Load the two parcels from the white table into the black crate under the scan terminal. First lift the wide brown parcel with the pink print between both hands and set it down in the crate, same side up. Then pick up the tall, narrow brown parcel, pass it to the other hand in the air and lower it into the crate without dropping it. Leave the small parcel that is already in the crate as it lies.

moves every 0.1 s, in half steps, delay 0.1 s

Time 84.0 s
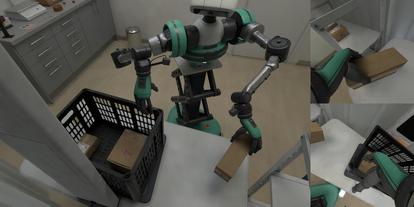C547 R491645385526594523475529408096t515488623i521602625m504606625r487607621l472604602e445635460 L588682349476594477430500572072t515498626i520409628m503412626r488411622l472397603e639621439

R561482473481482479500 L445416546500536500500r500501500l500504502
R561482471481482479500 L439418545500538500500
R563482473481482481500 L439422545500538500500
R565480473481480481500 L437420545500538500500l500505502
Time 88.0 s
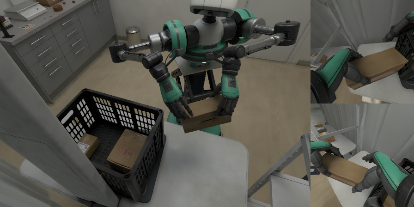C547 R524635370553585507512500401096t515488623i521604625m504606625r487607621l472604602e446622455 L555642372468595496488500599072t515498626i521409628m504413626r488412622l472398604e642602443

R536506503
R548510501500498500500
R554520504500496500500
R548530505e510470485
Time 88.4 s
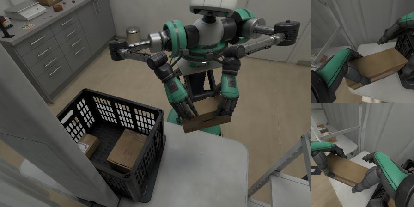C547 R531637371552585507514500401096t515488623i521604625m504606625r487607621l472604602e447614453 L555642372468595496488500599072t515498626i521409628m504413626r488412622l472398604e642602443

R536534503e506488489
R526530502 Lt496474500i500506501l498501501
R518524503
R512520504
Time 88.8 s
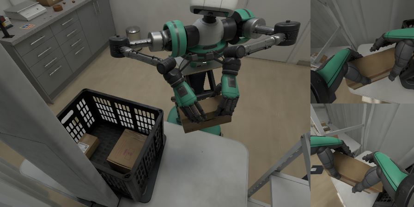C547 R538644371552585508515500401096t515488623i521604625m504606625r487607621l472604602e448611451 L555642372468595496488500599073t515498626i521408628m504413626r488412622l471397603e642602443

R508510503 Li500508501l499500500
hold
hold
hold
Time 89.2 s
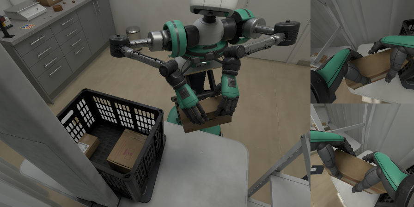C547 R540646371553585507515500401096t515488623i521604625m504606625r487607621l472604602e449611451 L555642372468595496488500599072t514498626i521409628m504413626r488411622l471396603e642602443

Lt499475500i500506501l499500500
R500500502t500506502i500498501m500498500r500498500l500499501
Rt500511502i500495501m500495500r500494500l500497502
Rt500510501
Rt500506500i500495500m500495500r500495500
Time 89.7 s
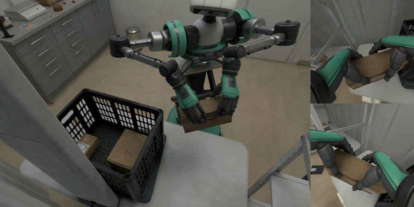C547 R540646372553585507515500401091t515495625i521600626m504603625r487603621l472603603e448611451 L555642372468595496488500599073t514497626i521407628m504412626r488411622l471395602e642602443

Rt500503500i500496500m500495500r500494500l500497502
Rt500505500m500495500r500494500l500496502
Rt500505500i500497500m500495500r500494500
Rt500505500i500497500m500495500r500494500l500498501 Lt500476500r499502500l499502501
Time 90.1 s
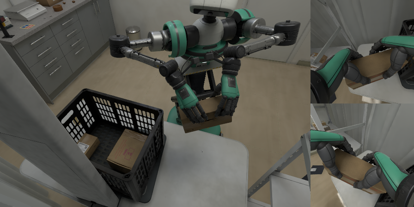C547 R540646372553585507515500401080t515501625i521596626m504597625r487596621l472599605e448611451 L555642372468595496488500599073t514497626i521407628m504412626r488411622l471395602e642602443

Rt500505500i500497500m500495500r500494500l500498501
Rt500499500i500497500m500495500r500494500l500498501
Rt500499500i500497500m500495500r500494500l500501500
Ri500497500m500495500r500494500
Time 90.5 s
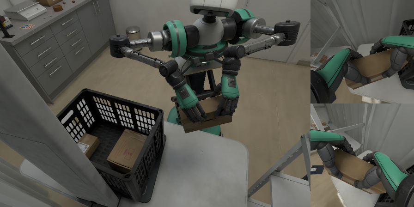C547 R540646371553585507515500401074t515502624i521591626m504590625r487588621l472597606e448611451 L555642372468595496488500599073t514498626i521407628m504413626r487411622l471397603e642602443

Ri500497500m500495500r500500501
Ri500497500m499500500r500501500
Ri500501500m500501500 Lt502476501i499508501r500501500
Rt500511501i500497500m500497500r500499500l500499501
Rt501524499i500490500m500492499r500497500l500498501
Rt502536496i500482499m500488499r500495500
Rt502534496
Rt502534495i499481499m500487498r501494500
Rl500498501
hold
Ri500482499r500495500
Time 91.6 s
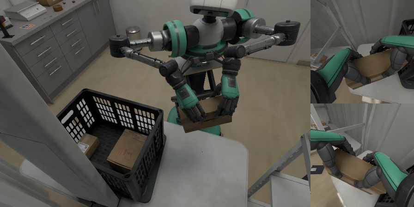C547 R540646372552585508515499401069t516505625i521589625m504588625r487588622l472595607e448611451 L555642372468595496488500599072t514498626i520408628m504412626r487411622l471397603e642602443

L500500502t501479501i499506501m501512498l499502501
Lt500492501i500502501m501505500r500501500l499500500
L502496500500500500500t500501500i500501500m500499500r500499500l500499500
Lt500501500i500501500m500499500l500499500
L502494502t500501500i500499500m500498500r500497500
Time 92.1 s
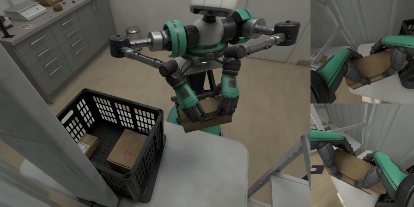C547 R540646372553585508515500401069t516504624i521589625m504588625r487587622l472595607e448611451 L555642372468595496488500599078t514502625i520407628m504411627r487411622l471396602e642602443

Li500498500m500497500r500497500l499500500
Rt500535495m501489499 L502494502t500502500i500497499m500495500r500494500l500499499
L506490501t501507498i500493498m500487499r500488500
L512482502t501508498i500491498m500485499r500486500
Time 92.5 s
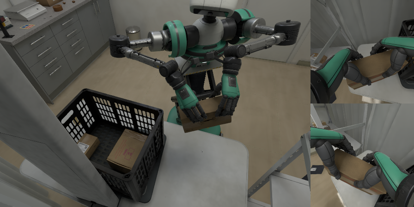C547 R540646372552585508515500401069t515504624i521589625m504588625r487587622l472595607e448611451 L556641372468595496488500599085t514504625i520404627m504405627r487404622l472397603e642602443

L521466505t501507498i501492498l500498499
L533450507i501495499
R496492501500504500500 L553440514t500503499
R488486502500508500500 L569438523i500498499
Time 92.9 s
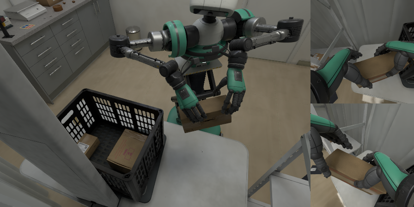C547 R540646371552585507515500401069t515504624i521589625m504588625r487587622l472595607e449611451 L561633373468595496488500599096t515511623i521397625m504394626r487394622l472396602e645600444

R475478504500516500500 L583452537
R462470508502524502500 L590472550i500497499
R450460511502532502500 L593488556
R442454511501536504500 L593494556
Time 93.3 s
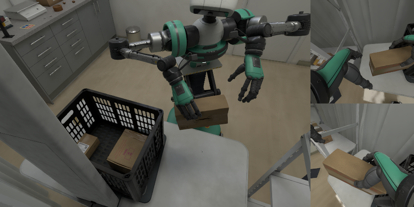C547 R532641372552586500498501400069t515504624i521589625m504588625r487587622l472595607e446618454 L580625382467594496488500599096t515512623i521396625m504394626r487394622l472395602e663598455

R440452511501540504500 L583496551
R438452509503540505500 L572498543
R440452509504540503500 L552498532
R440452509501540504500 L533500521
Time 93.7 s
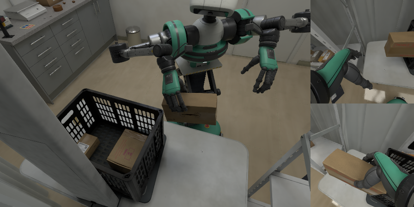C547 R520632373547587487471502404069t515504624i521589625m504588625r487587622l472595607e445624456 L594624391467594496488500599096t515512623i521394624m504394626r487394622l472395602e675601466

R440456509501540504500 L515500510
R436458509501540504500 L505500505
R432462508503540505500l500498501
R430468508504540503500
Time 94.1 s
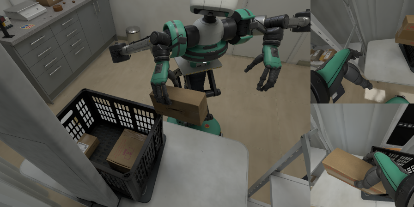C547 R507624374540588476445502416069t515504624i521589625m504588626r487588622l472595607e445624456 L596624393467594496488500599096t515512623i521394624m504394626r487394622l472395602e677601467

R426474507502542502500
R424482507502540502500
R418490506502540502500
R412496505502540502500
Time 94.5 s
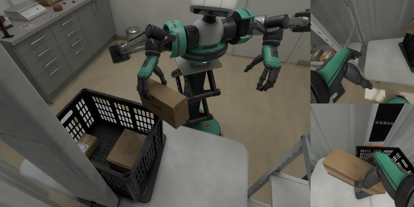C547 R491621375530589467424502435069t515504624i521589625m504588626r487588622l472594607e445626457 L596624393467594496488500599096t515512623i521394624m504394626r487394622l472395602e677601467

R408502504502540502500
R407504502500540500500
R409504502500542500500
R409502502500542500500e499510506
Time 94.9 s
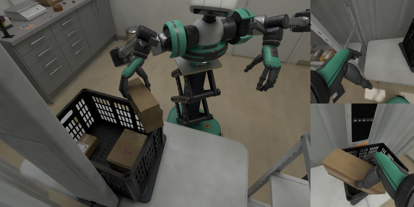C547 R474622375521590461410502456069t515504624i521589625m504588626r487588622l472594607e445631457 L596624393468595496488500599096t515512623i521394624m504394626r487394622l472395602e677601467

R411502501502540502500e497502508 Le500494502
R409502500502540502500e497498508
R409500500500540502500e497494508
R411502501500542502500e497486504
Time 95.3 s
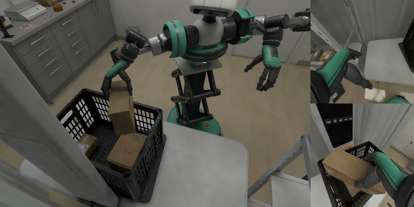C547 R452623374507590457401502486069t515504624i521589625m504588626r487588622l472594607e445632459 L596624393467594496488500599096t515512623i521394624m504394626r487394622l472395602e677601468

R411502497500542502500e498482502
R411502497502540502500e498478498
R412500495500540502500t499534495e498476498
R412502495500540500500
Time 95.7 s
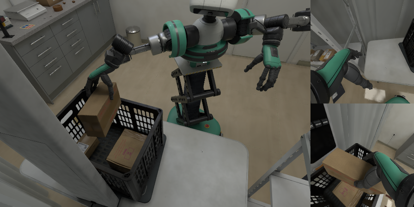C547 R434624374494591458401501515069t515504624i521589625m504588626r487588622l472594607e445628459 L596625393468595496488500599096t515512623i521394624m504394626r487394622l472395602e677601468

R420506494500536502500
R430514496500532502500
R454522499500522502500
R480522499
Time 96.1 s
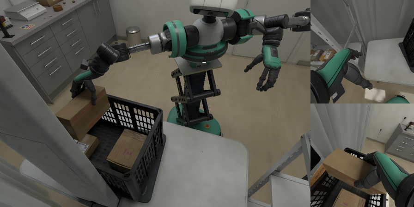C547 R420627373486591460407501536069t515504624i521589625m504588626r487588622l472594607e445624457 L596624393468595496488500599096t515512623i521394624m504394626r487394622l472395602e677601468

R496516501
hold
hold
hold
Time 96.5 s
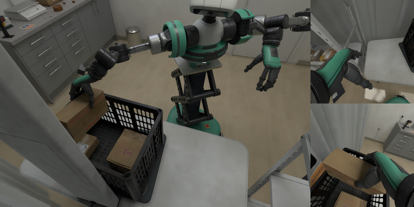C547 R418630373484591461407500537069t515504624i521589625m504588626r487588622l472594607e445626458 L596624393468595496488500599096t515512623i521394624m504394626r487394622l472395602e677601468

hold
R502496500
hold
L502498502
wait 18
Rt501534495l499498501
hold
hold
hold
hold
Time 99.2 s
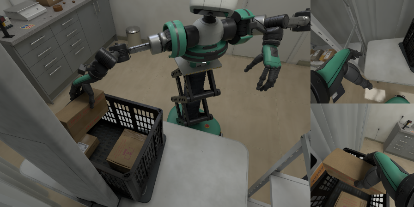C547 R418630372484591461407500537069t515504624i521589625m504588626r487587622l472594608e445625458 L596624393468595496488500599096t515512623i521394624m504394626r487394622l472395602e677601468

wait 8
Rt499534495l500498501
hold
hold
hold
hold
hold
hold
R502506502500500500500
R500520500502500500500
R496544497506500501500
R495566495508498499500
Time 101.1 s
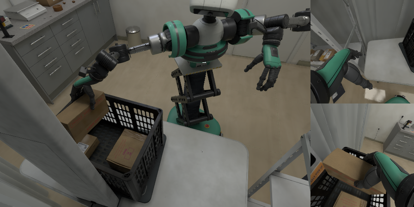C547 R418635372484591463407499537069t515504624i521589625m504588626r487587622l472594608e445627458 L596624393468595496488500599096t515512623i521394624m504394626r487394622l472395602e677601468

R493588495510496498500
R493600495512496498500
R493608495512498500500
R495608495510498500500e499508508
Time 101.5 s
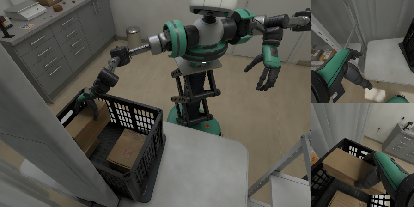C547 R416655371486594470406497535069t515504624i521589625m504588626r487587622l472594608e445632459 L596624393468595496488500599096t515512623i521394624m504394626r487394622l472395602e677601468

R498608498508498499500
R500606498506498499500
R500608498l501499500
R500606498502500498500
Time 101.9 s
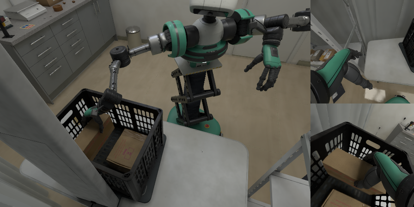C547 R416679371487596475406496534069t515504624i521589625m504588626r487587622l472594608e445632460 L596624393468595496488500599096t515512623i521394624m504394626r487394622l472395602e677601468

R502598498502500498500
R502584498r500495500l500498501
R502562500
R502542500500500500500e511458469
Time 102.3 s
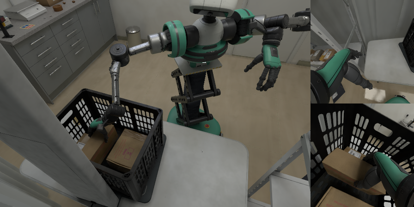C547 R416697371487596476406496534069t516504624i521588625m504587626r487587622l472593608e446625455 L596624393468595496488500599096t515512623i521394624m504394626r487394622l472395602e677601468

R502530500e512466472
R502526500e510476475
R502520500e507484481
R502516500e506490485
